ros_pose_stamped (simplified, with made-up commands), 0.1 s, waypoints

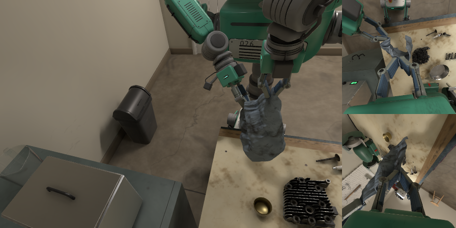R 477 5 1049, 47 62 -63, -86 16 -49, 3. L 527 63 1162, -10 -2 -100, -21 98 0, 3. Base. Camera 951 66 1529, -56 -42 -71, -43 88 -19
right_pose: {position: {x: 0.4769, y: 0.0045, z: 1.0492}, orientation: {x: -0.646, y: 0.630, z: 0.052, w: 0.428}}
right_gripper: {position: 0.0028}
left_pose: {position: {x: 0.5267, y: 0.0633, z: 1.1616}, orientation: {x: 0.106, y: -0.993, z: 0.006, w: 0.049}}
left_gripper: {position: 0.0027}
base: {forward: 0.0000, left: 0.0000, turn_left: 0.000}

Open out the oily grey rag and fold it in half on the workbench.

right_pose: {position: {x: 0.4663, y: -0.0084, z: 1.0603}, orientation: {x: -0.679, y: 0.630, z: 0.039, w: 0.375}}
right_gripper: {position: 0.0000}
left_pose: {position: {x: 0.5059, y: 0.0704, z: 1.1583}, orientation: {x: 0.211, y: -0.975, z: 0.018, w: 0.070}}
left_gripper: {position: 0.0001}
base: {forward: -0.0001, left: 0.0000, turn_left: 0.000}
